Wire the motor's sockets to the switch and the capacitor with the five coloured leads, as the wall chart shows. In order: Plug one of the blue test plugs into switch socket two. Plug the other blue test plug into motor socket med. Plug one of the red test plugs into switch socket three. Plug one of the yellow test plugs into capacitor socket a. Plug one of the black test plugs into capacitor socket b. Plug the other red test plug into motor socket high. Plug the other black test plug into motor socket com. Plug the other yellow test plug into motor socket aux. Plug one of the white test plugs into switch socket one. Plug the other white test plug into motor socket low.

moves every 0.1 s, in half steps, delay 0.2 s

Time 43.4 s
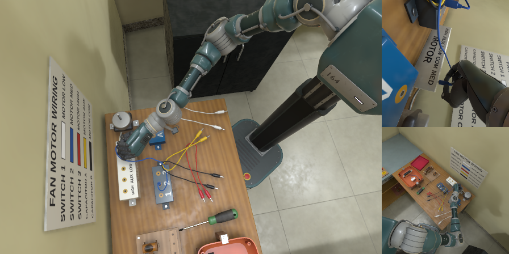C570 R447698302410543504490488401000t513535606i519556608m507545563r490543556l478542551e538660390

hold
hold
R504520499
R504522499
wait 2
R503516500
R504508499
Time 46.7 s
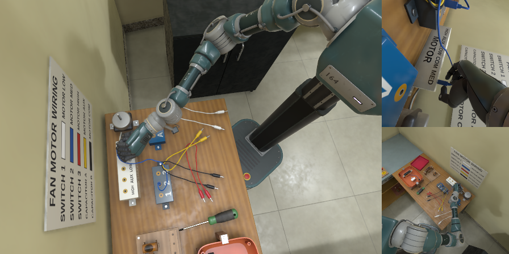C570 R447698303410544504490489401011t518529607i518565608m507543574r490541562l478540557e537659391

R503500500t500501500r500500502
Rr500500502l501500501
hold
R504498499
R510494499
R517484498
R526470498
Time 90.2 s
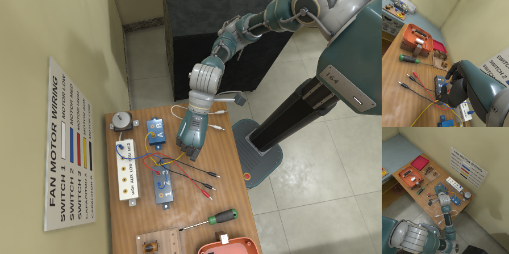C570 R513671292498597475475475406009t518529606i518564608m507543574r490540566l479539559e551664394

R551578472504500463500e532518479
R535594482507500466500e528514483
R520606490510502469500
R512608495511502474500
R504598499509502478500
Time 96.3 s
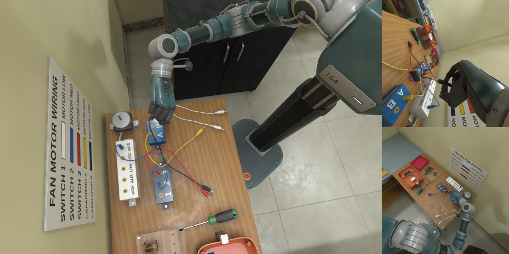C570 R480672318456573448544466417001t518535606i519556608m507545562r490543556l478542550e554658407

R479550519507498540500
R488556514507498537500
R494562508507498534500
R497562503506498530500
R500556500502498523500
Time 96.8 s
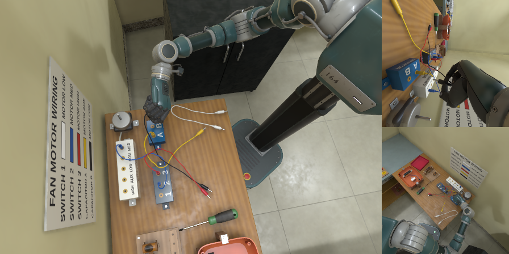C570 R473684324434557450553488416001t518535606i519556608m507545562r490543556l478542550e560661404

R503546500501498516500
R503528500502498509500
R501514499
R501506499
hold
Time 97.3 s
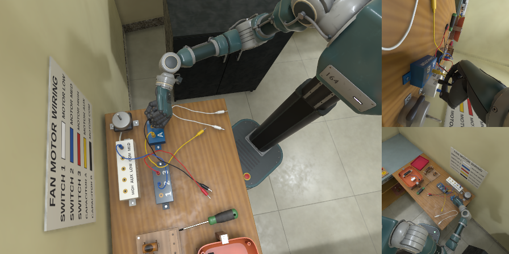C570 R472696324427547450556499417001t518535606i519556608m507545562r490543556l478542550e566665399

hold
hold
R503502500499500499500
R506508500499500496500
R506510500
R504508499
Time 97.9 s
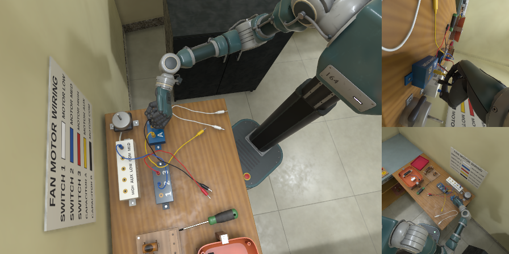C570 R472698324428548450556498417001t518535606i519556608m507545562r490543556l478542550e566666399

hold
hold
Rt500505498
hold
hold
R503502500
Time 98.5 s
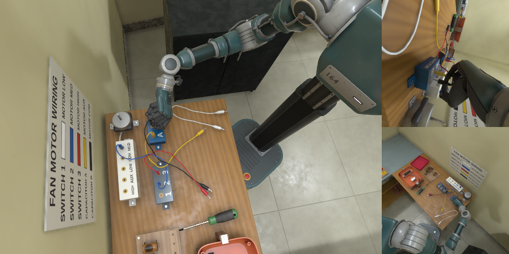C570 R473699324428549450556497417001t518535606i519556608m507545562r490543556l478542550e566666398

R503504500
R501506499
R501506499
R501506499
R503504500
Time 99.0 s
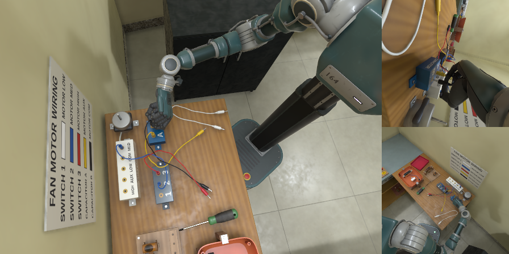C570 R473700324428549450556498417001t517534606i519556608m507545562r490543556l478542550e566666398

R503504500
hold
hold
R501504499t500506497i501493497m500500501l501499501
R501510499t501510495i502490495r500500501
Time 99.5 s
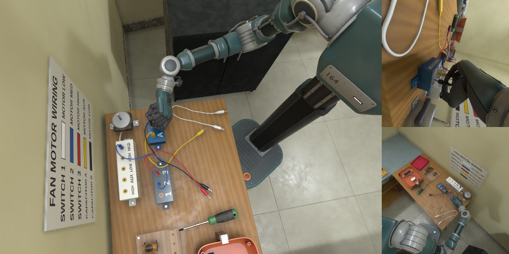C570 R473701324428549450556497417001t517534606i519556608m507545562r490543556l478542550e566666398

R501518499t502513493i503487492
R503526500t502515492i503485491
R503530500t503517490i504483488r500500499
R501528501t504519489i504481487
R501528501t506521488i505479485
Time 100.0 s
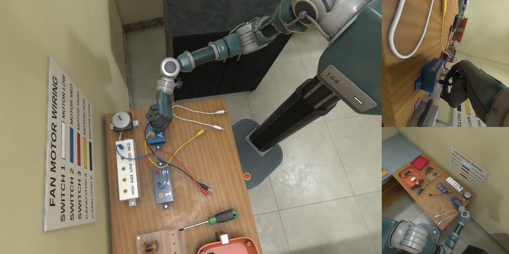C570 R473704324428548450556497417000t515535605i519556608m507545563r490543557l478541551e566667396

R501528501t506522487i505478484
Rm500500499
hold
hold
R503514503t504511494i502488493
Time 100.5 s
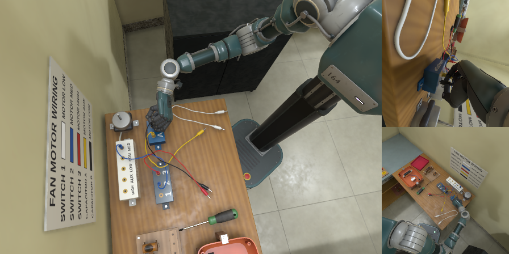C570 R473705324428548449556497417000t512536604i518557608m507545562r490543556l478541551e566667395

R503504503t500499500i500499500m500500501
R501500501501500499500i498500500
R501494501t500498500i495501499
R501480499t500497501i499501499
R500470497t500498500i499501499
R499470499
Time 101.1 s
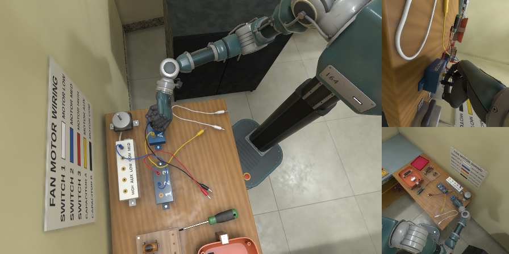C570 R473705324429549450556497417002t512535605i519559609m507545563r490543556l478541551e566667396

R500476500t500501499
R501486499t502501500i500502499m500499503r500499502l500499502
Rt504501501i500501500m500499506r500499504l501497503
Rt504500502i500501500r500497505l500498505
Rt504501501i500497500m499499508r500499508l501499507
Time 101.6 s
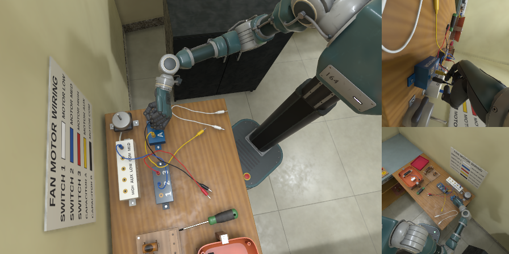C570 R472699324429549450556497417004t512534604i518560608m507545564r490542556l478541552e566666398

Rt502500501i500499500
Rt502506497i501494497m500500503r500500503l501501502
Rt500501500i500498500m500500501r500500501l500500501
Rt501502499i501497499
Rt501508496i502492496m500500498r500500498l500500498
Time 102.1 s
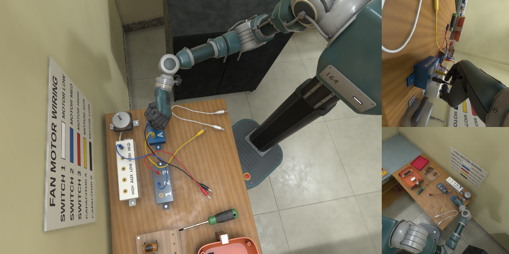C570 R472699324429549450556497417001t517535606i518559607m506543573r490540565l479539559e566666398

Rt500501501i500499501m500500501r500500501l501500500
Rt500502499i500497499m500500499r500500499l500500499
Rt501507497i501492496m500500497r500500497l500501498
Rt501506497i501493496r500500497l501500497
R503502500i501493497m500500497r500500497l501501497
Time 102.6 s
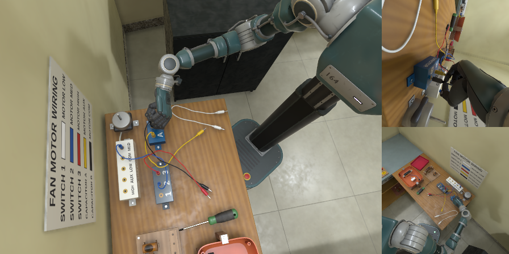C570 R472699324429549450556497417000t518538605i519555607m506543573r490540565l479539559e566666398

R501508501t500505498i500494497m500500497r500500497l501501498
R501512501t501503499i501496498m500500497l500500498
R503518500t501502500i501497499m500500497r500501497l500500498
R503522500t501501500m500500497l500501498
R503524500t501501500i500498499m500501499l500501499
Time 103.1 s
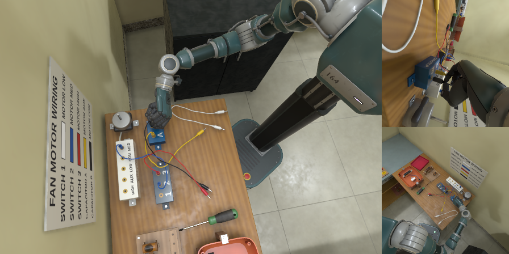C570 R472699324428548450556497417000t517538605i519555608m506543568r490540560l479540555e566666398

R503528503t501500500m500501501r500501501l500500501
R503530503i500498500m500500503r500500502
R503530503t501501500i501497500
Rt501503499i501495499m500500501
Rt501504499i501494499m500501498r500501498l500501498
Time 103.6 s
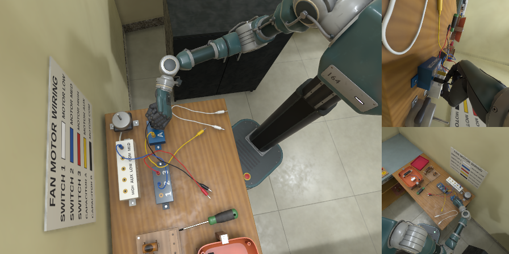C570 R472701324428548449556497417000t517538605i519556607m506544567r490541560l478540554e566667397

Ri501494498m500500497
Rm500500497r500501497
Rt501505498i501492497m500500498
R501514501t502512493i503486493m500501500r499500500
R501506501t503515491i504483490
R500500500t503516490i504482489
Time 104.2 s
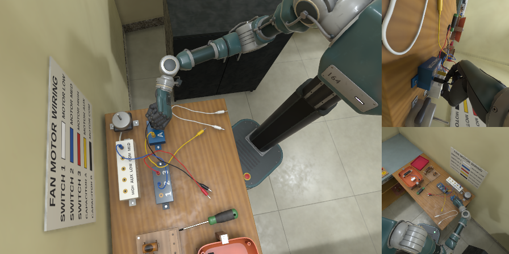C570 R472701324428548449556496417000t517539605i519556607m506544564r490542557l478541552e566667397

R500494500t503517489
Ri504481488
Rt503518487i504480486m500500499r500501499
Rt503519487
Rt503520486i505479485
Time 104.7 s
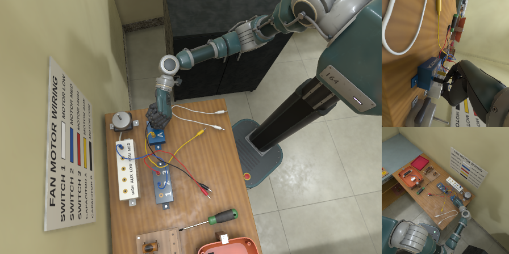C570 R472701325429549450556497417000t517539606i519556608m506545565r489542558l478541552e566666398

hold
Rt502514491i503485490m500499502r500499501l501499501
Rt501502497i501498496m500499505r501497504l501498503
Rt500491500i499508499m500499509r500498508l501498506
Rt500489501i499510499
R503498500t499489502i498510501m500500505r500500504
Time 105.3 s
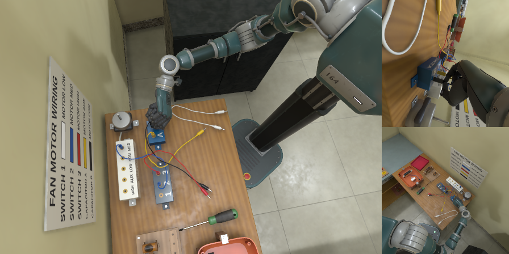C570 R472701325429549450556497417000t518539606i519556607m507543567r490540560l479540554e566666398

Rt500496501i499504501r500500502l500500502
Ri500500501
hold
Ri500499500
hold
R501500499
R503500500
R507496502
R510488505
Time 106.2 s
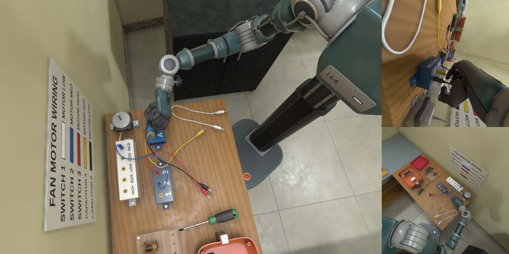C570 R472700325429549450556497417010t518529607i517565608m507543574r490540566l479539560e566666398

R517476509
R521466514501502499500
R523454514503504494500
R522444512505506490500
R517438509505508485500
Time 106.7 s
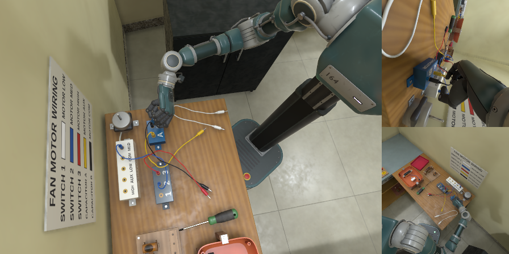C570 R475696327429549450556497417010t518529607i517565608m507543574r490540566l479539560e569665401

R511440503507510478500t500497499i500503499
R507448496508512471500t499492501i499508500
R503454492509512465500t497488502i498513500
R505462487509512462500t497485508i498516508
R508468485507510461500t498485513i499517516
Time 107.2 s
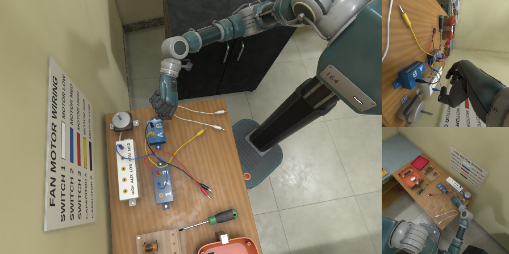C570 R479682329434564459548493412015t518526607i517568608m507543574r490540566l479539560e565658410

R511474482506510462500t500484514i500512515
R512478481506510462500t502489509
R517482477506508462500t501495504i500503502
R517482474506508462500t501498501
R518484470507510461500
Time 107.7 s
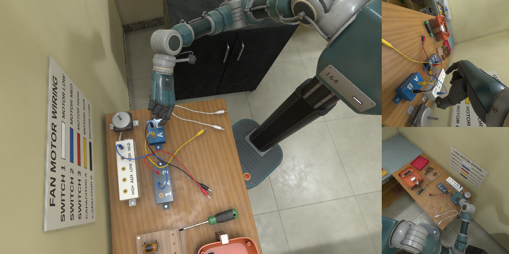C570 R481675325457585469535484408050t515502623i515591625m507543574r490540566l479539560e552653411

R521486467509510462500t499499500
R526488463510510464500
R529490460510512464500
R532492455510512464500
R535496449510514464500
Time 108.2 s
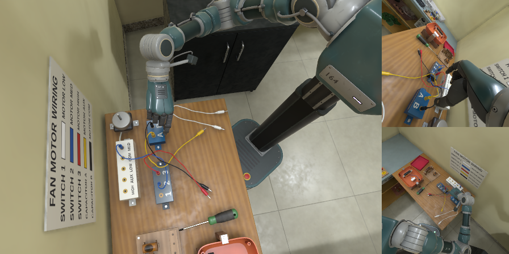C570 R487671317487597478520481404053t515500624i515593625m507543574r490540566l479539560e539650407

R541498444510516466500
R546498438511518468500e487520450
R554498429511522471500
R560500423510526475500
R564502419508530479500
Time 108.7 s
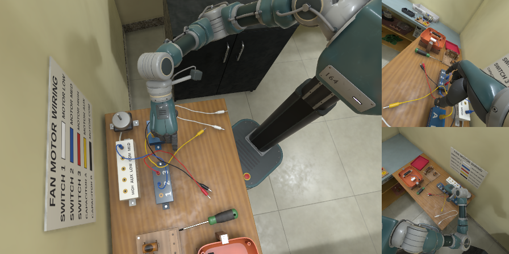C570 R497671303517598487501487401053t515500624i515593625m507543574r490540566l479539560e532652396

R567506416505532482500
R567516416503534486500
R563530423502536490500e546546447
R554550434500538492500
R545570448499538490500
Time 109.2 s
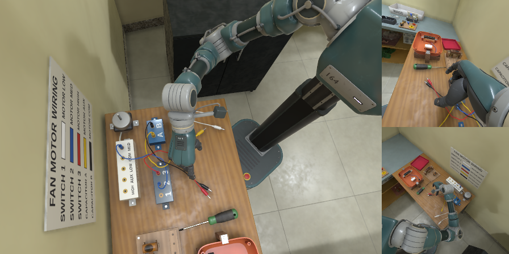C570 R514673281532594486472496404053t515500624i515593625m507543574r490540566l479539560e534661380

R530586467496536490500
R518596481496536490500
R509598492493532490500
R504590499493528490500
R501572501493520493500
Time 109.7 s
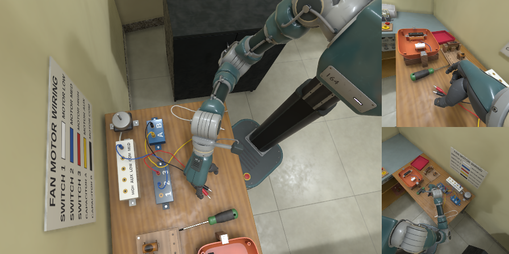C570 R524695269535590473439499421053t515500624i515593625m507543574r490540566l479539560e557672375

R501552501495514494500
R501532501
R503516500499502499500
R501506499
R501502499
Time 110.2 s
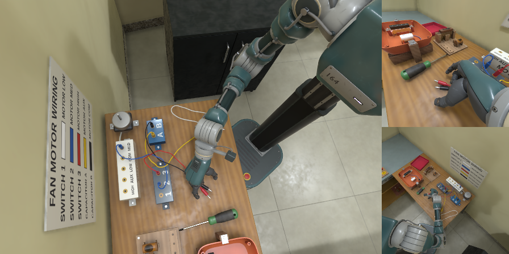C570 R524709269536586464429500430053t515500624i515593625m507543574r490540566l479539560e564674375

hold
hold
R497496494497502503500
R489492485494502508500
R478490474489504515500
R470488465485506519500
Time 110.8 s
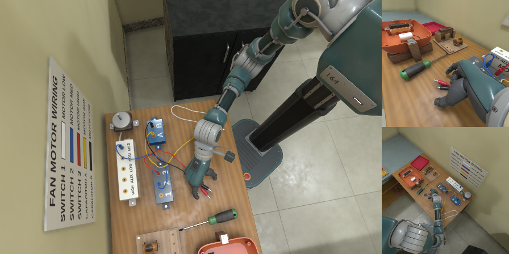C570 R523710268535586462429498430053t515500624i515593625m507543574r490540566l479539560e564674375

R472494466484506518500
R478502474488504514500
R488512484493502510500
R493516490
R492512491
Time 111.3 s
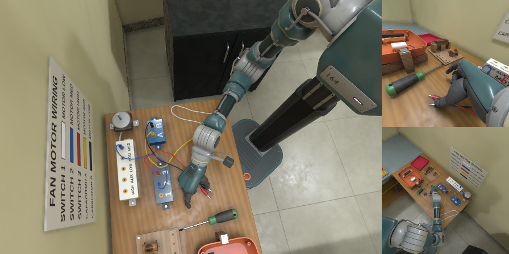C570 R516709260521585451428480434053t515500624i515593625m507543574r490540566l479539560e565675370

R485508487
R481508482
R481506479t497504500
R485506484t495505500
R489506488t494507501
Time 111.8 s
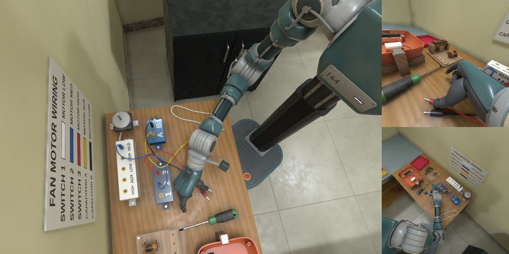C570 R512711257521585451428479434056t518497624i515593625m507543574r490540566l479539560e561674368

Rt494507501
R500506497t493507501
Rt492509501
hold
Rt491510500
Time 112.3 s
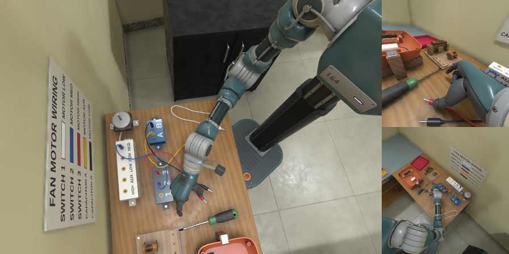C570 R510711254521585451428480434057t519496624i515593625m507543574r490540566l479539560e559674365

R499502499t491510500
R499496499t494505501i500496499
R500488500500502503500t499498500i500490490
R503480503t501496500i501487483e503500506
R507480505500506500500i501490485e504500507
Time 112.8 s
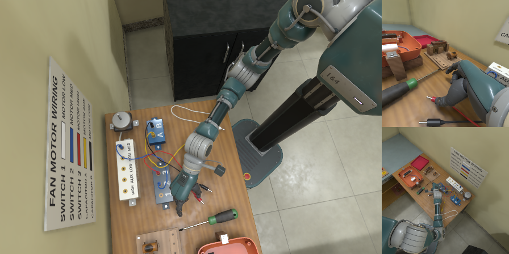C570 R509710254521585451428480434049t514503625i515592625m507543574r490540566l479539560e559674365

R512486508502510496500t501498500i501491492e510500507
R517496509505514493500i501490498e517502506
R518504513506516492500i501489500e517502509
R518508513505516490500t500506501i500498499e515502511
R518508513505516490500t500522500i501494496m500500498r500500498l500501498e515502511
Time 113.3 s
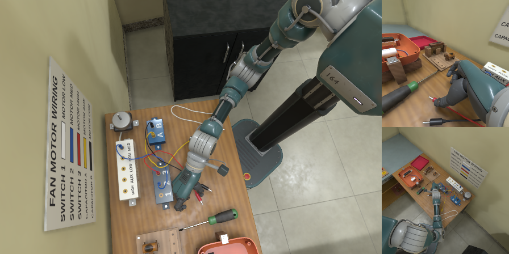C570 R511707256519585451422482439045t515498625i517573608m507543574r490540566l479539560e562674366

R519510512505518490500t500501500i500497500m499500500r501500500l501500500e514502509
R519508512505518493500t500498498m500500501r500500501e514502509
R521508514506516492500t501497493r500500501l500500501e511500509
R519508512505516490500t501509485e508500509
R515510511503514492500t501513483e507500507
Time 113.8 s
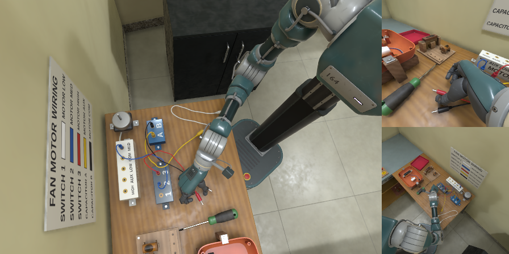C570 R515709259519585451413492452033t515505625i518565607m506543574r491540566l479539559e566675368

R511510509503512494500t500511488e505500506
R508510506t500509495e497500506
R507510502501502499500t501509499e491498505
R503510500t501507499i501496499e493498504
R501508499t501510496i502488494m500500497r500500497l501500498e497500500
